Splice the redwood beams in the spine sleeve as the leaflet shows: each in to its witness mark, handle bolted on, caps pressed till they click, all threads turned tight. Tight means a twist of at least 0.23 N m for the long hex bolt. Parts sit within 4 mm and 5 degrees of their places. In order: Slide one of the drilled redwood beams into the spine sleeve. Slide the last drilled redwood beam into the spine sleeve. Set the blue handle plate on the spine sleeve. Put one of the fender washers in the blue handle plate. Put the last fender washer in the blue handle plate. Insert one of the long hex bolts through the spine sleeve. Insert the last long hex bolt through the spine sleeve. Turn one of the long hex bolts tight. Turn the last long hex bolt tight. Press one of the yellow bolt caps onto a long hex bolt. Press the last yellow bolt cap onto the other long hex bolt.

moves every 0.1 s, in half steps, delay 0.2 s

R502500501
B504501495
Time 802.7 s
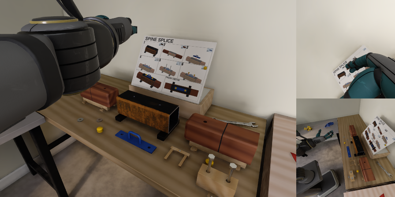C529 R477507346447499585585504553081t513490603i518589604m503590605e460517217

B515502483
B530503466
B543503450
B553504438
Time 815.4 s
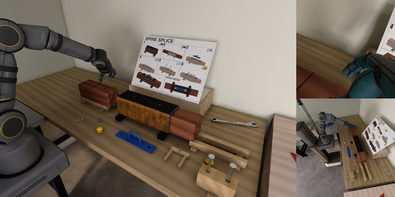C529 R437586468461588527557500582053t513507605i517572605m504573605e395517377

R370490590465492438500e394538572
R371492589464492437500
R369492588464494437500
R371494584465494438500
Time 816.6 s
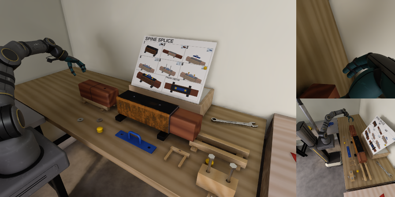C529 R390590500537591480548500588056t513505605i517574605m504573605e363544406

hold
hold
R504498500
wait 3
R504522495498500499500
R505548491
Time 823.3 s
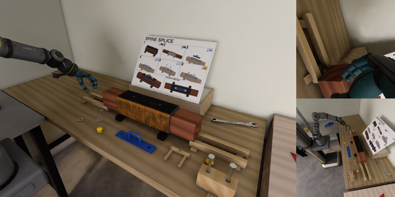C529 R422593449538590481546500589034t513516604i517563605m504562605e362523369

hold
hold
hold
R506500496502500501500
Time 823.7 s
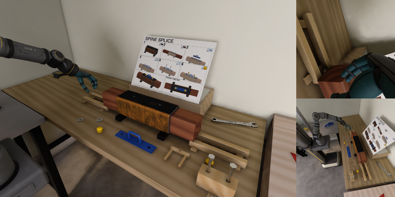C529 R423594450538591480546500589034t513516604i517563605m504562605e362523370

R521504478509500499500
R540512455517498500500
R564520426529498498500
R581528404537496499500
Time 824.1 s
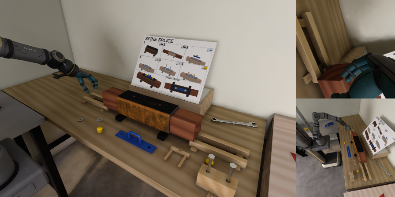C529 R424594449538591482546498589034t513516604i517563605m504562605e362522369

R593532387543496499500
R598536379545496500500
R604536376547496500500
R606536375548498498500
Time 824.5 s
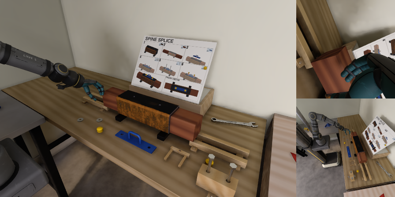C529 R437599434539592502544480588034t513516604i517563605m504562605e364518362

R606534375548496497500
R604536376548496497500
R602536376548496498500e614566594
R601538378548496498500
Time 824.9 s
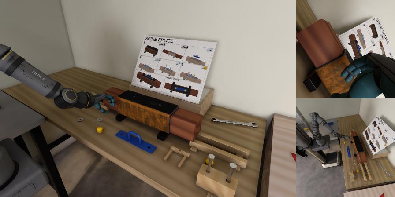C529 R454604415540588526542457580034t513516604i517563605m504562605e373517362

R597538382545496500500
R590536390542496501500
R573530408536498501500
R556522429528498500500
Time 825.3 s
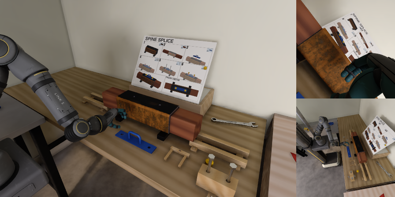C529 R470610397540578548540438568034t513516604i517563605m504562605e393529376

R534512455
R517506478509500499500
hold
R503500499
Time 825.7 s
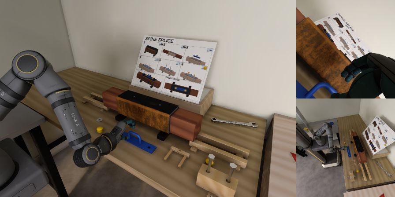C529 R479613386540570559539429558034t513516604i517563605m504562605e412540375

hold
hold
R507512509
R514526520e510526512
R520538527
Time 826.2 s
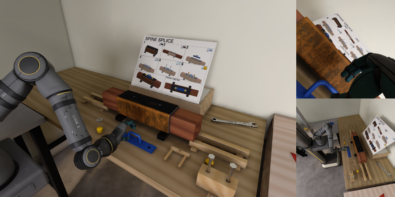C529 R479613386540569560539428557034t513516604i517563605m504562605e413541374

R521540529
R518534526
R513528522
R510516514
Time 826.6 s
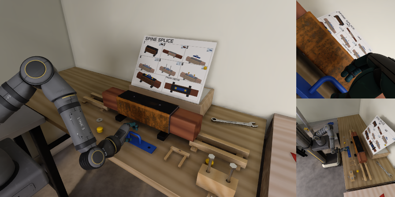C529 R482618389540569560539428558034t513516604i517563605m504562605e415546376

hold
hold
hold
hold
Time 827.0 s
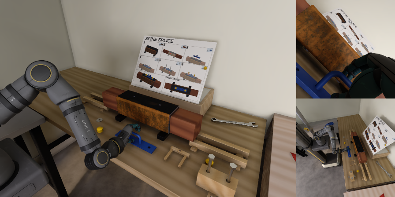C529 R483622392540569560539428558034t513516604i517563605m504562605e417548377

Rt500506500i500496500m500495500
hold
Rm500495500
Rt500505500i500496500m500495500
Rt500504500i500496500m500495500
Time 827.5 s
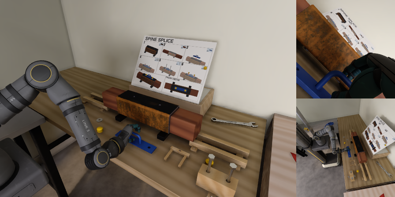C529 R484622392540569560539428558026t513520604i517559605m504558605e417549377

Rt500504500m500495500
Rt500504500i500496500m500495500
Rt500504500i500496500m500495500
Rt500504500m500495500
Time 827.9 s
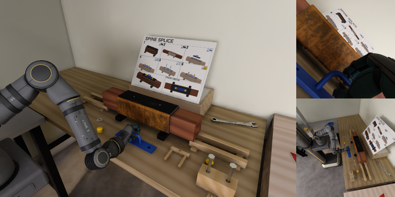C529 R484622392540569560539428558017t513525604i517555605m504553605e417548377

Rt500504500i500496500m500495500
Rt500504500i500496500m500495500
Rt500504500i500496500m500495500
Rt500504500i500496500m500496500
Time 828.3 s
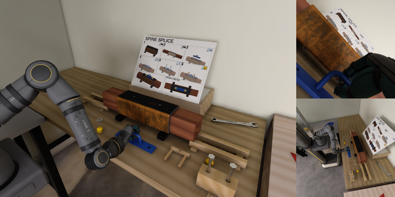C529 R484622392540569560539428558007t513529604i517551605m504547605e417548377

Rt500505500i500496500
Rt500505500i500496500
Ri500495500
Rt500502499i500498499m500499499
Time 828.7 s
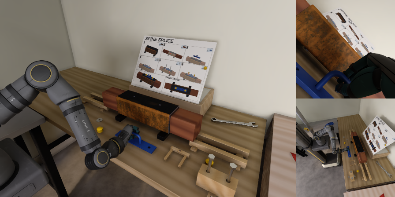C529 R484622392540569560539428558000t513534605i517546605m504542606e417548377

Rt501511495i500492496m500495497
Rt502522488i499485492m500492495
Rt504529483i498481490m501490494
R500498500m501491495
R501482498t504525485m501494496
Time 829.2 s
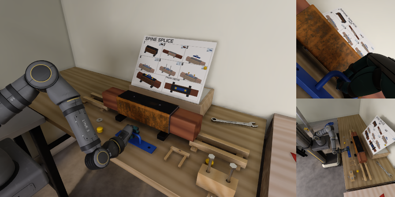C529 R484622392540569560539428558000t513538603i518544605m503540604e417548377

R500464500m502494497
R500440500
R497424501500502500500
R498404499e450434486
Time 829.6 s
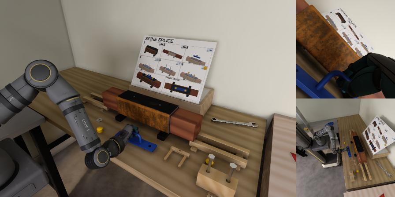C529 R484620392540570560539428558000t513540602i519544604m505538603e416547377

R498390499500504500500
R500382504500506500500
R505380515500506500500
R512392536500508500500
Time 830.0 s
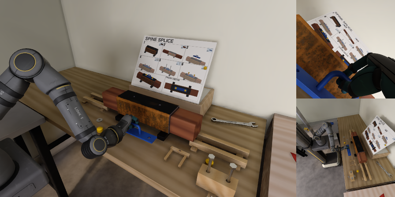C529 R483607392541570559540428557000t512541602i519543604m503537603e409537375

R520408561
R528436585500506500500e460484504
R533460602500506500500t505524486
R535478611500506500500
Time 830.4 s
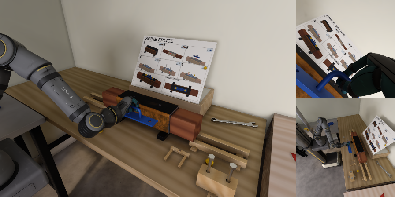C529 R485589397543570558542428556000t512541602i519543604m503537603e398526369

R537488614500506500500
R536492609500506500500
R531496599500506500500
R525508577
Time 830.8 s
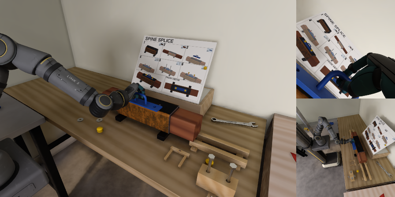C529 R491584414544570556544429555000t512541602i519543604m503537603e396528373

R517518551
R509520527500502500500t506524485
Ri497482490
hold
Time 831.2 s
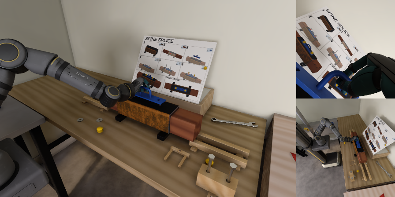C529 R495585427545570555545429554000t512541602i519543604m503537603e397533378

hold
Rt505524486
hold
R501498498500498500500
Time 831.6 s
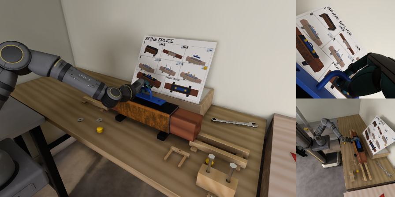C529 R496587429546570555545429553000t512541602i518543604m503537603e398534379

R501502498499494502500
R501508498500490504500e513512505
R503512499500486504500
R500512500500486504500
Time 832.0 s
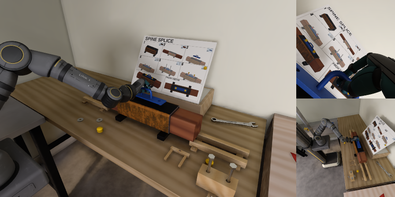C529 R496587429545570555545429554000t512541602i518543604m503537603e398534379

R501510498500488504500
R501510498500492504500
R501510498
R500508500
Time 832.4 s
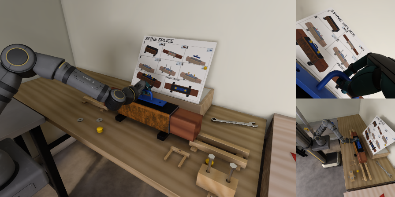C529 R496590429539571558543430557000t512541602i518543604m503537603e401537380

R500506500t505524485
hold
Rm502494496
hold
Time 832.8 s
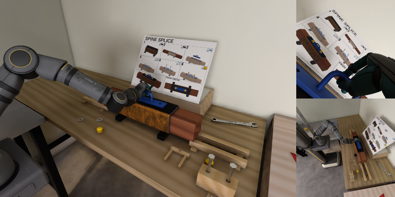C529 R496591429537571559543430557000t512541602i518543604m503537603e402538380

hold
R498500499t503513494i498491496m501496498
Rt500499500i500499500m500500501
Ri500501500m500501500
Rt500499500i501500500m500502500
Rt500498500i500501499m500503500
Rt500497500i500501499m499503500
Rt500489501i500508500m498514502
Rt500481502i500513500m499519502
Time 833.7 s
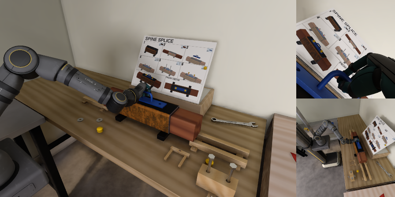C529 R496592429537571559543430558000t512540602i519547605m503539603e402538380

Rm500514502
Rt500488502i499506501m502510501
Rt500494501
Ri499500500
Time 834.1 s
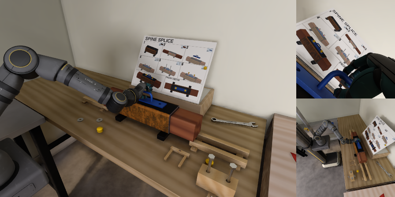C529 R496592429537571559543430558021t512524604i519558605m502556605e402538380

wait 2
Ri500501500
hold
R498490493
R492476482
R483460470
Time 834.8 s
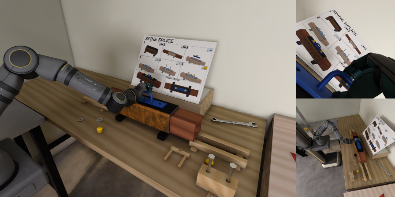C529 R496592429537571559543430558028t512520605i517560605m503559605e402538380

R478448466
R479440464
R481434470
R488442476
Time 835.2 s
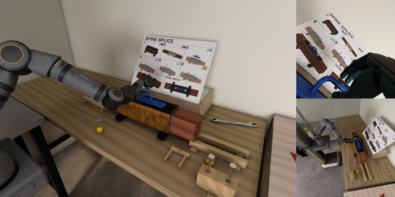C529 R493586425537571559543430557028t512520605i517560605m503559605e400534378

R494462487
R498482495
hold
hold
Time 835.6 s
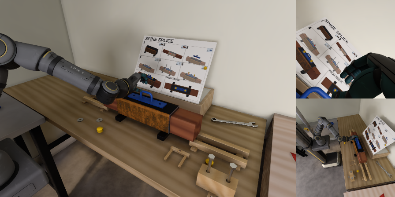C529 R491577421537571559543430557028t512520605i517560605m503559605e396527372

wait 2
Rt501496500i500504501m501497498
Rt500487501i498514502m501486489
Rt500477501i496520501m501478473
Rt500474499i496524498m501481465
Rt500481497i497517496m501490472
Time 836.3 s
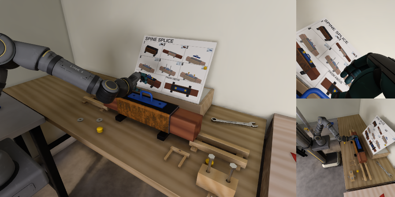C529 R491577421537571559543430558031t513516605i517564606m504555602e395527372

Rm501498486
Ri499504499m501499494
Rm500500496
Rm500500496
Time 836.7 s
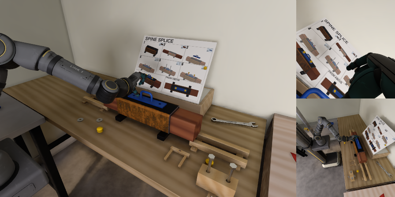C529 R491577421537571559543430558058t512491604i513588604m505536567e395527372

Rt500502501i500497501
R494494500497498501500t501509500i500489499
R484484503493496502500t501513495i500484491
R461496507485492505500t500515490i500485488
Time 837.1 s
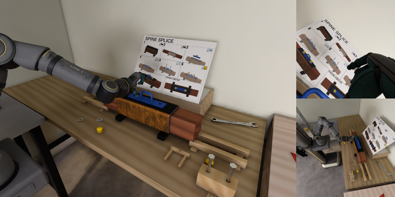C529 R491577421537571559543430558060t512490603i513589604m505536563e395527372

R436526512475488510500t500512487i500490488e463480486
R412558518467484513500t500511490i501491494e457482490
R396580521460482515500t500502499i500499500e456484492
R390590521458480516500t500508499i501492498m500500498e460486494
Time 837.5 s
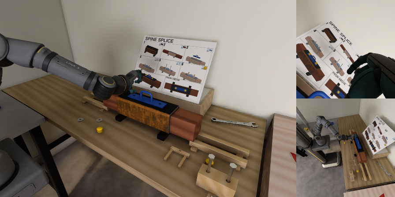C529 R486577422534576556542435563034t513506596i513570594m505536563e392524370

R387594522458478516500t500502499i500497500m500501500
R387596522457478518500
R387594522455478517500t500501498i500501500m500500501
R387594522455480517500t500503499i500496499
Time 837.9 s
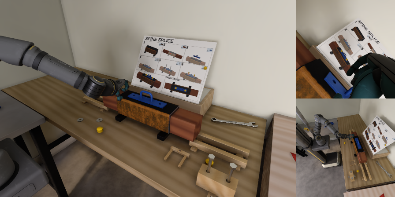C529 R469591425521589540539454580023t513514592i514562591m505536562e385522369

R387594522456480516500t501509498i502490497m500500497
R394592522460480515500t501500500i500499500m500500499e468518533
R402586521463480514500t500499500i499504501m500500501e468524539
R424576514470486512500m500500502
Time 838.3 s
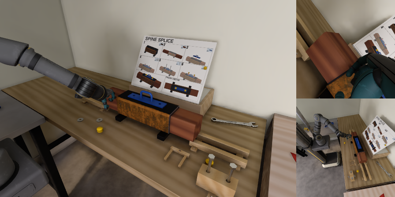C529 R450606428509598519532479592019t513517590i514559591m505537562e380522370

R450566509479490509500
R473548505
R489528502
hold
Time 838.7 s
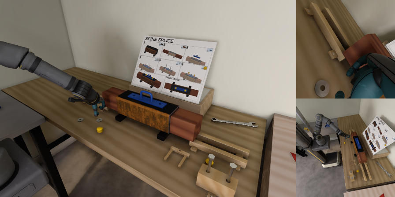C529 R436620431501600502525498597021t513516590i514563592m505537563e376526376

hold
hold
R503504499
R500518500
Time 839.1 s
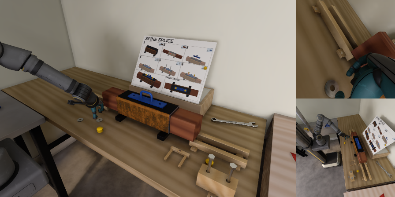C529 R434623431500600500524500597022t513516590i513563592m505537563e376527378

R498534499
R496540500
R496536499
R498530499
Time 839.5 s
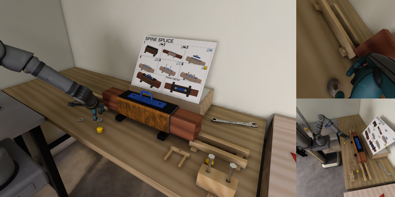C529 R434626431500600500524500597022t513516590i513563592m505537563e377528379

R500522500
R500514500
R500508500
hold
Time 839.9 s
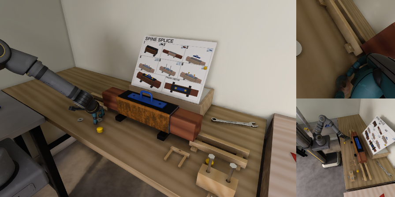C529 R434631431500600500524500597021t513516590i514563591m505537563e378531382

hold
Ri500501501
hold
Rt501505500i500496501
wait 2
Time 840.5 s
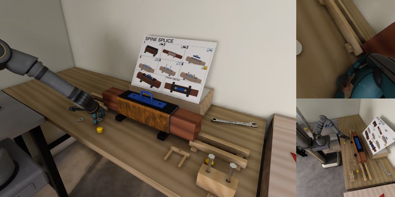C529 R434631431500600501524499597021t513516590i514563591m505537563e378531382

R501504498i500496501
Rt500500501i500496501
Rt500499500i500499500m500500499
Rt500501499i501497499m500500497
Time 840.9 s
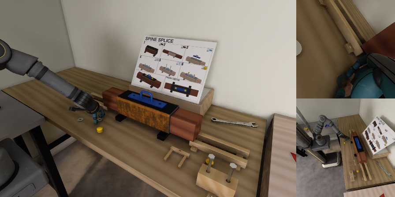C529 R434631431500600501524499597016t514520590i514560591m505537563e378531382

R501504498498500499500
Rt500503500i501496500m500500497
Rt500503500i500496500m500500497
hold
Rm500500497
hold
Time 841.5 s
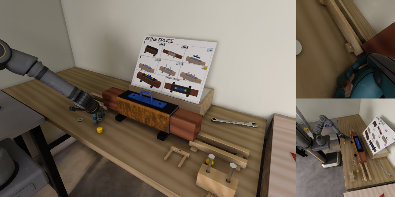C529 R434631431500600500524500597016t514520590i514559591m505537559e378531382

hold
R501492498m500500498
R501482498
R501470498
R500460500t500504499i500496499
